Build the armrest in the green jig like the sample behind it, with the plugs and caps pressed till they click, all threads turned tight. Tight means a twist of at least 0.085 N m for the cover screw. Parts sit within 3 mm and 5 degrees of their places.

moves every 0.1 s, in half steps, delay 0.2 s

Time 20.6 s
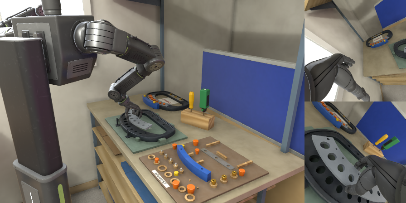C519 R471635559500600500589500546050t513509604i519572605m505572605r492535547l482535543e500545515 L371532606501600501446501416081t513510603i518411604m503410605r489410602l476412586e300520549

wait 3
R502498496
hold
R502498496
R502498496
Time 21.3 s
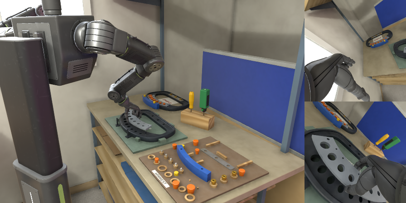C519 R471635558499600500589501546050t513509604i519572605m505572605r492535547l482535543e500545515 L371532606501600501446501416081t513510603i518411604m503410605r489410602l476412586e300520549

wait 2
R494508494496500504500
R488516490494498508500
R482522487490498512500
R482522487489498514500
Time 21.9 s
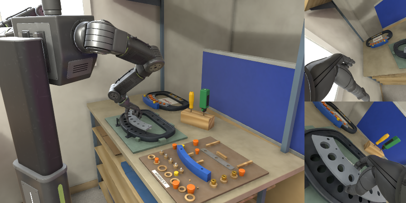C519 R471637558498600498589503546050t513509604i519572605m505572605r492535547l482535543e500546515 L371532606501600501446501416081t513510603i518411604m503410605r489410602l476412586e300520549

R488518490
R494514492
R498510494
R500506496
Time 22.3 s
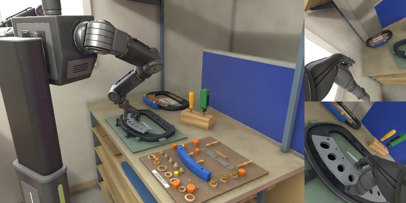C519 R468640556492600494588510546050t513509604i519572605m505572605r492535547l482535543e500547514 L371532606501600501446501416081t513510603i518411604m503410605r489410602l476412586e300520549

hold
hold
R498504496
R496504494
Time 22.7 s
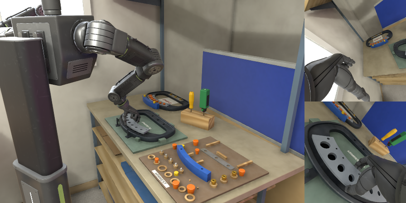C519 R468640556492600494588510546050t513509604i519572605m505572605r492535547l482535543e500548514 L371532606501600501446501416081t513510603i518411604m503410605r489410602l476412586e300520549

R494504494
R492504492
hold
R496506494500500500500
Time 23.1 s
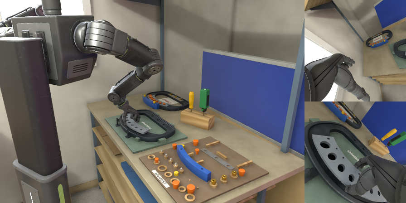C519 R468640556493600494588509546050t513510604i519572605m505573605r492535547l482535543e499548514 L371532606501600501446501416081t513510603i518411604m503410605r489410602l476412586e300520549

R498508496
R502504498502500498500
R502502498
R502502498502500496500
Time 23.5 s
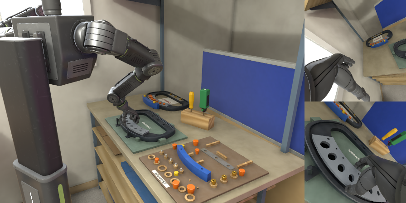C519 R467642556493600494588509546050t513510604i519572605m505573605r492535547l482535543e499549514 L371532606501600500446501416081t513510603i518411604m503410605r489410602l476412586e300520549

R502502498
hold
hold
hold
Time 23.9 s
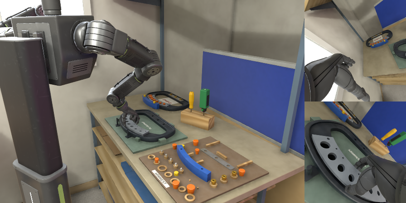C519 R467642556495600495588507547050t513509604i519572605m505573605r492535547l482535543e498550514 L371532606501600501446501416081t513510603i518411604m503410605r489410602l476412586e300520549

R502500498t501516498i500492500m500492499
Rt500501500i500501500m500500501
Rt500499500m500501500
Rt500499500i500502500m500502500
Rt500499500i500502500m500502500
Rt500499500i500503500m500503500
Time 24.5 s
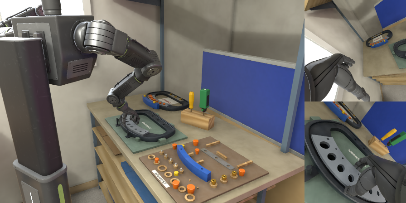C519 R468642556495600495588507546055t513506604i520574605m505574606r492535547l482535543e498550514 L371532606501600501446501416081t513510603i518411604m503410605r489410602l476412586e300520549

Rt500491500i500508500m500508500r500499503l500499503
Rt500492500i500506500m500506500
Rt500495500i500502500m500503500r500499506l500498505
Rm500498500l500499502
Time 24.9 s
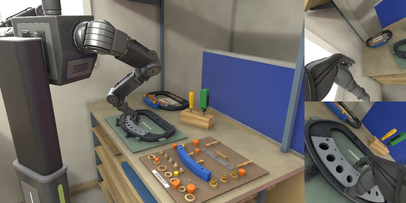C519 R468642556495600495588507546069t513499605i520581605m506581606r492534550l482534545e498550514 L371532606501600501446501416081t513510603i518411604m503410605r489410602l476412586e300520549

Rr500499503
Rr500500502l501500501
Rr500500502
hold
R500492498l500500501
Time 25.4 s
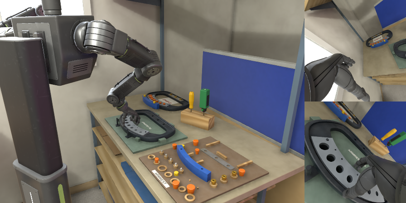C519 R468642556495600495588507546067t513499605i520579605m506579606r492534555l482533548e498550514 L371532606501600501446501416081t513510603i518411604m503410605r489410602l476412586e300520549

R500480498l500500501
R500466498l500500501e510476506
R500456496l500500502e514468507
R500458496
R502470498
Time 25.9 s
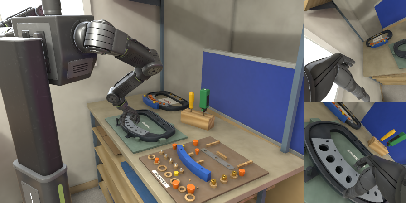C519 R467638556495600495588507546067t513499605i520579605m506579606r492534555l482533549e500547514 L371532606501600501446501416081t513510603i518411604m503410605r489410602l476412586e300520549

R502484498
hold
hold
hold
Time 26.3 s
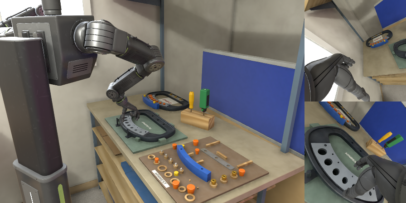C519 R468635556495600495588507546067t513499605i520579605m506579606r492534555l482533550e501545515 L371532606501600501446501416081t513510603i518411604m503410605r489410602l476412586e300520549

R517494479502498498500t500503500i500497500m500498500
R536488459504496498500t500508500i500491500m500492500
R563482432504494496500t499512500i500488500m500489500e562472460
R579476413506494494500t499511500i500488500m500488500e576464445
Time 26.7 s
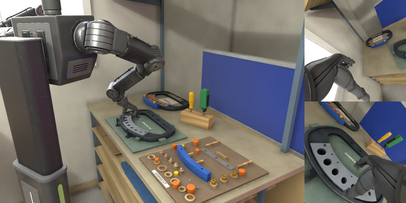C519 R470634553496600496588506548057t513504605i520574605m505574606r492534555l482533550e503544513 L371532606501600500446501416081t513510603i518411604m503410605r489410602l476412586e300520549

R592474397506492494500t500511500i500488500m500488499e583460431
R596474388506494494500t500510500i500488500m500487499e583460419
R597478382504498494500t500510500i500489500m500489500
R595480379504504496500t500510500i500495500m500495500e578480383
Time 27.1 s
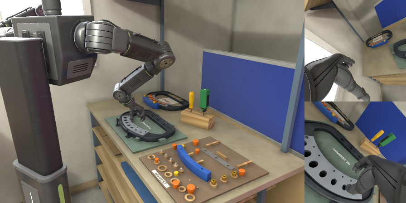C519 R483631540498600499586502551033t513515605i520561605m506561605r492534555l482533550e515538504 L371532606501600501446501416081t513510603i518411604m503410605r489410602l476412586e300520549

R591486375502510498500t500504500i500496500m500496500e575492359
R589490373500516500500t500504500e566506332
R583494369500520500500t501506498i500495499m500495499l500500499e553512314
R581498365500524500500t500502500i500499500m500499500l500499500e535512305
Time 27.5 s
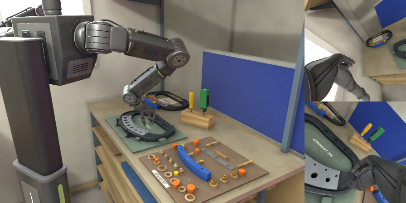C519 R497628522500600500588500548018t513523605i520554605m505554605r492534555l482533550e527536484 L371532606501600500446501416081t513510603i518411604m503410605r489410602l476412586e300520549

R577500363500528498500e515512302
R573502361500534498500i500502500e499504314
R569502359500538498500m500501500e486492329
R565504356500542498500l500501500e480480353
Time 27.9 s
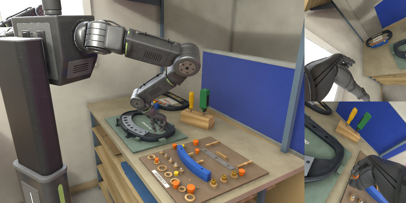C519 R510628499499600500595501533015t513525605i520553605m506553605r492534555l482532550e532538454 L371532605501600501446501416081t513510603i518411604m503410605r489410602l476412586e300520549

R559508358500546498500
R553510358498548498500
R547514362500550500500
R543514364500552500500
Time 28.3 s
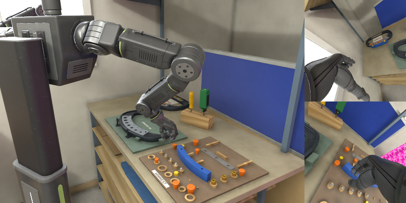C519 R518629480500600501599500512016t513525605i520554605m506553605r492534555l482533550e529534433 L371532605501600501446501416081t513510603i518411604m503410605r489410602l476412586e300520549

R537518367500552500500
R533522375498550500500
R526530405498544500500
R516538437500536500500
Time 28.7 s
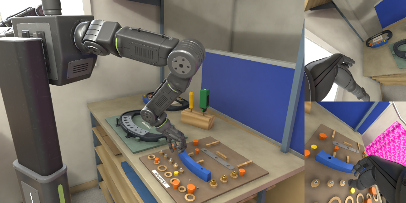C519 R525632460500600501599500485016t513525605i520554605m506553605r492534555l482533550e526529424 L371532605501600501446501416081t513510603i518411604m503410605r489410602l476412586e301520549

R507532466
R503520486500512498500
hold
hold
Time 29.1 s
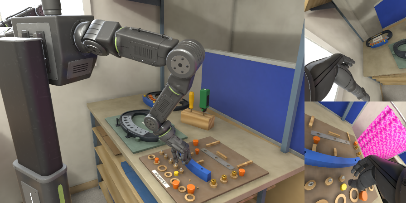C519 R527637452500600501595500470016t513525605i520554605m506553605r492534555l482533550e526531424 L371532605500600501446501416081t513510603i518411604m503410605r489410602l476412586e300520549

hold
hold
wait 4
R502514508500500502500
R503528514
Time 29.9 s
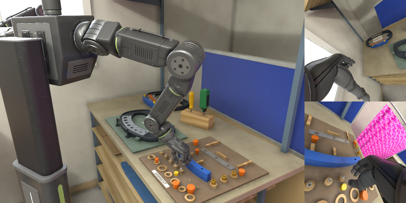C519 R527637452500600500595500470016t513525605i520554605m506553605r492534555l482533550e526531425 L371532606500600501446501416081t513510603i518411604m503410605r489410602l476412586e300520549

R503538518
R503538516
R502534510
R500528504
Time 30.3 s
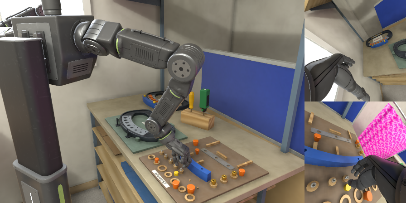C519 R527642454500600500595501470016t513525605i520554605m506553605r492534555l482533550e527535428 L371532606500600501446501416081t513510603i518411604m503410605r489410602l476412586e300520549

R498520500
hold
hold
hold
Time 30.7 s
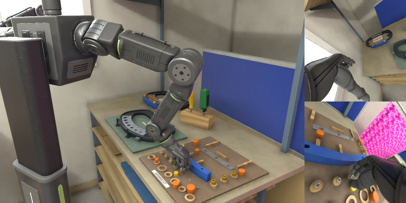C519 R528646455500600500595500470016t513525605i520554605m506553605r492534555l482533550e527538431 L371532606500600501446501416081t513510603i518411604m503410605r489410602l476412586e300520549

R500500498
hold
Rt500504499i500498500m500498500
Rt500506499i500496500m500495500
Rt500506500
Ri500496500m500495500
Rt500503500i500496500m500495500
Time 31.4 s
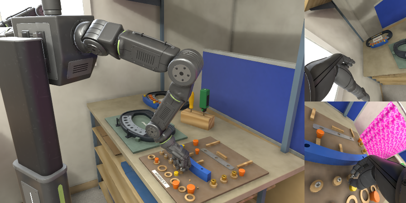C519 R528646455500600500595500470007t513530604i520550605m506549605r492534555l482533550e527538431 L371532606500600501446501416081t513510603i518411604m503410605r489410602l476412586e300520549

Rt500504500i500496500m500495500
Rt500502500i500495500m500495500
Rt500502499i500500499m500500499
Ri500500499r500500499l501500499
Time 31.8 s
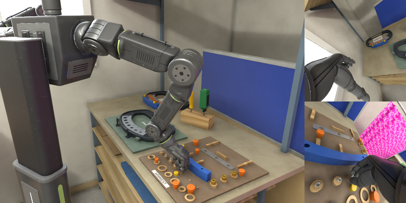C519 R528646455500600500595500470002t513531605i520547606m506545606r492534555l482533550e527538431 L371532606500600501446501416081t513510603i518411604m503410605r489410602l476412586e300520549

hold
hold
Rl500500499
hold
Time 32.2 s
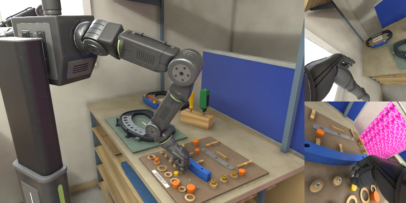C519 R528646455500600500595500470003t513531604i520548605m506546605r492534554l483533549e527538431 L371532606500600501446501416081t513510603i518411604m503410605r489410602l476412586e300520549

hold
R500474500i499499500r500500499
R500448502
R499428518500494500500
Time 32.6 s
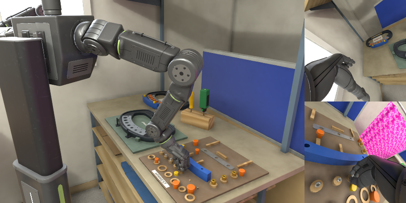C519 R528644455500600500595500470003t513531604i520549605m506547605r492534554l482533549e527538431 L371532606500600501446501416081t513510603i518411604m503410605r489410602l476412586e300520549

R497422536500484500500
R494434564500470500500
R495450588500460498500
R494464606500452498500
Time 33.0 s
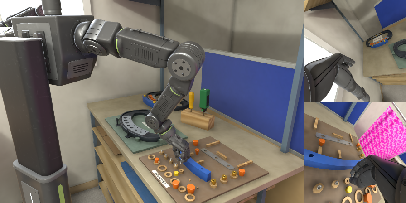C519 R527633461499600500598501478003t513531604i520549605m506547605r492534553l482533549e526531426 L371532605501600501446501416081t513510603i518411604m503410605r489410602l476412586e300520549

R494472614500448500500
R490476616500446500500
R488478616500446500500
R484480615500448500500
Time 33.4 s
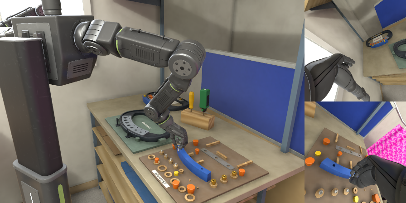C519 R526629478500600499600500505003t513531604i520549605m506547605r492534553l482533549e528532429 L371532606500600501446501416081t513510603i518411604m503410605r489410602l476412586e300520549

R482482619502448500500
R473484627502450500500e516518567
R467486635502448500500
R459488639502448500500
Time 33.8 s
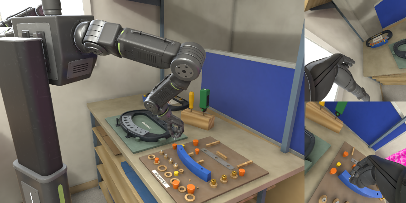C519 R523627497500600499595500532003t513531604i520549605m506547605r492534553l482533549e529535437 L371532606500600501446501416081t513510603i518411604m503410605r489410602l476412586e300520549

R453492640502448500500
R447494640502450500500
R439496638500452500500e498524610
R431498635500458500500e492524618
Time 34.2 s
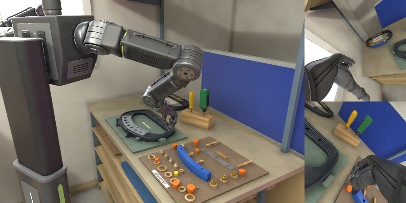C519 R516626519500600499583500556003t513531604i520549605m506547605r492534553l482533549e531539450 L371532606500600501446501416081t513510603i518411604m503410605r489410602l476412586e300520549

R425500631500464500500e483524621
R419502629502468500500e476526619
R413502625502470500500e468524619
R407504621500472502500e460524619
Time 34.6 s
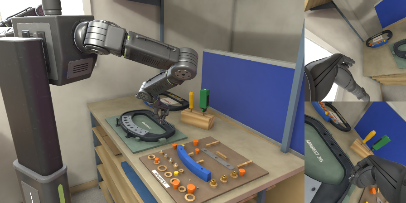C519 R505626540500600499570501572003t513531604i520549605m506547605r492534553l482533549e529543469 L371532606500600501446501416081t513510603i518411604m503410605r489410602l476412586e300520549

R404506616498474504500e450524618
R398510612494480506500e440524618
R394512608490486510500e428522617
R390516604486490511500e418522615
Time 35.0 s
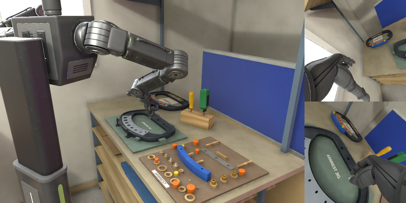C519 R492627556499600497561503580003t513531604i520549605m506547605r492534553l482533549e522547487 L371532606500600501446501416081t513510603i518411604m503410605r489410602l476412586e300520549

R390518600483492513500e408522609
R392520592483494513500e402522598
R403524582484494511500e401522584
R426532559488496510500e414524563
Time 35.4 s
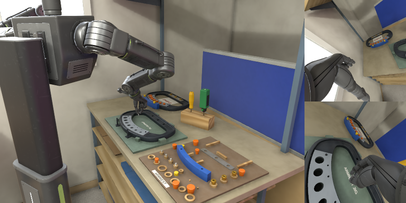C519 R475630572493599488556513582003t513531604i520549605m506547605r492534553l482533549e509550504 L371532606500600501446501416081t513510603i518411604m503410605r489410602l476412586e300520549

R453540538490496508500
R477532517t501501500
hold
R498508500500500502500
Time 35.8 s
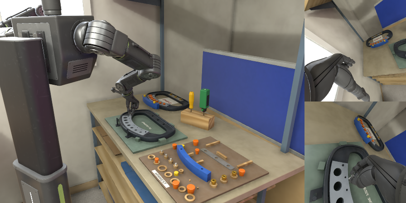C519 R465636580489598481553522582004t513531604i520549605m506546605r492534553l482533549e497554512 L371532606501600501446501416081t513510603i518411604m503410605r489410602l476412586e300520549

R500502498
hold
hold
R502502496508502512500t500502500m500500501
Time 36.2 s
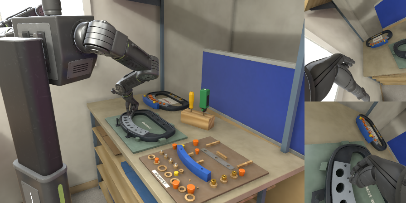C519 R465637580488597481553522582004t513531604i520549605m506546605r492534553l482533549e496554512 L371532606501600501446501416081t513510603i518411604m503410605r489410602l476412586e300520549

R504506494513502523500
R506508494515504527500
R506508494511502520500m500499499
R506506496
R504504498504500506500
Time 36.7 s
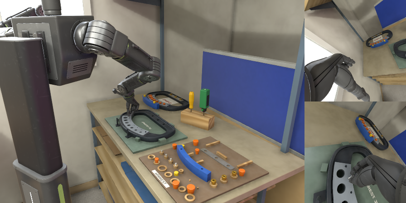C519 R465638580478597487552523582004t513531605i520549605m506547606r492534553l482533549e500556508 L371532606501600500446501416081t513510603i518411604m503410605r489410602l476412586e300520549

R502502500506500500500
R500502498508500496500
R498502494516500491500
R496500488523500485500t499502499
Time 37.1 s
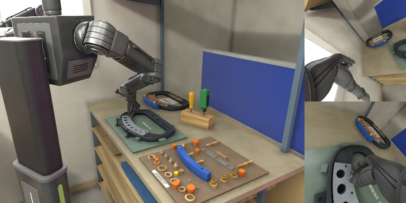C519 R465639580475596489552522583003t513531605i520549605m506546605r492534553l482533549e501557507 L371532606501600500446501416081t513510603i518411604m503410605r489410602l476412586e300520549

R493500486527500483500e505516482
R493500486527500485500e503516484
R494500490520500489500
hold
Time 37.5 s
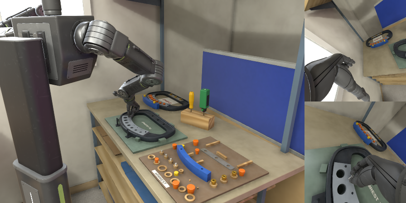C519 R465639579482598500553509584003t512531604i520549605m506546605r492534553l482533549e501559505 L371532606501600501446501416081t513510603i518411604m503410605r489410602l476412586e300520549

hold
hold
hold
hold
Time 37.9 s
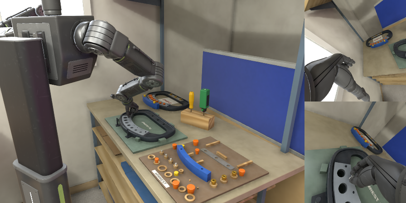C519 R465639579486599507553502585003t512531604i520549605m506546605r492534553l482533549e501560504 L371532606501600501446501416081t513510603i518411604m503410605r489410602l476412586e300520549

hold
hold
R502498496
hold
hold
Rt501502499
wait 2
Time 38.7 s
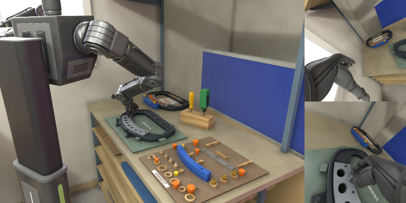C519 R465639579486599507553502585003t512531604i520549605m506546605r492534553l482533549e502560503 L371532606501600501446501416081t513510603i518411604m503410605r489410602l476412586e300520549

R500502498
R500506498
R500510498
R500512498
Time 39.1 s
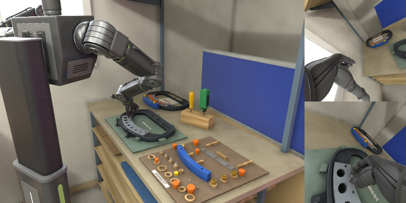C519 R465640579486599507553502585003t513532604i520549605m506546605r492534553l482533549e501560503 L371532606501600501446501416081t513510603i518411604m503410605r489410602l476412586e300520549

hold
hold
Rt500502500
hold
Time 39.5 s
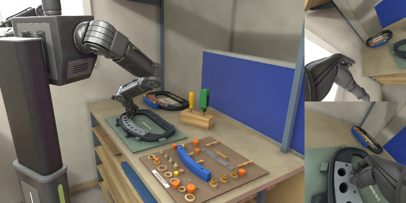C519 R465641579486599507553502585004t513531604i520549605m506546605r492534553l482533549e501561503 L371532606501600501446501416081t513510603i518411604m503410605r489410602l476412586e300520549

hold
Rt500501500i500499500
Rt500500499i500501500
Rt500499500m500501500
Rt500498500i500502500m500502500
Rt500497500i500503500m500503500
Rt500497500i500503500m500504500
Rm500504500r500500501l500500501
Rm500504501
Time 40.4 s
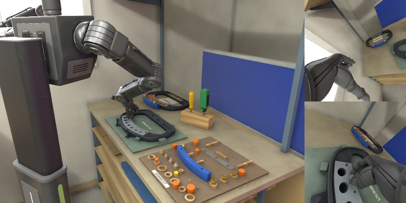C519 R465641579486599507553502585010t512528604i520552605m506549605r492534553l482533549e501561503 L371532606501600501446501416081t513510603i518411604m503410605r489410602l476412586e300520549

Rt500499500r500500502
hold
R500492496
R502480494
R508468492
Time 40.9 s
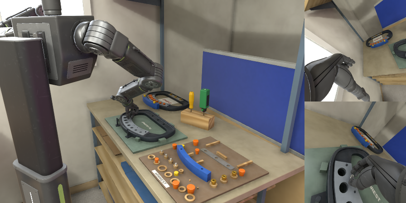C519 R465641579486599507553502585013t512527604i520553605m506552605r492534555l482533550e501561503 L371532606501600501446501416081t513510603i518411604m503410605r489410602l476412586e300520549

R514458489
R516460489
R514472491
hold
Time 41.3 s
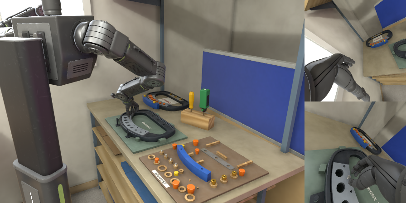C519 R467635577486599507553501585013t512526604i520553605m506553605r492534555l482533550e504559502 L371532606501600501446501416081t513510603i518411604m503410605r489410602l476412586e300520549

hold
hold
hold
Re496510492
R500498496e489538472
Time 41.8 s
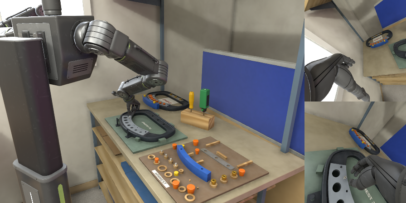C519 R467634577486599507553502585013t512526604i520553605m506553605r492534555l482533550e506558502 L371532606501600501446501416081t513510603i518411604m503410605r489410602l476412586e300520549

Re478566451
R500500496e466584439
Re452590434
Re440590436
